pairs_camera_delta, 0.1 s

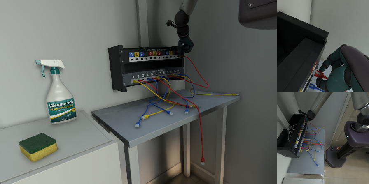R 270 -236 941, -17 85 50, 78 -20 60, 6, tips 12 31 124, 16 60 125, 6 45 62, -10 43 56, -22 42 51. Base. Camera 1031, -8 -98 -20

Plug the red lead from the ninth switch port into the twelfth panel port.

position x=+2 y=+3 z=-5 rotation rx=+5.2 ry=+2.2 rz=+5.0 grip=+1 thumb thumb_x=+0 thumb_y=+0 thumb_z=+0 index index_x=+0 index_y=-1 index_z=+0 middle middle_x=+0 middle_y=+0 middle_z=+0 ring ring_x=+0 ring_y=+0 ring_z=+0 little little_x=+1 little_y=+0 little_z=+0 | base forward=+0 left=+0 turn_left=+0.0
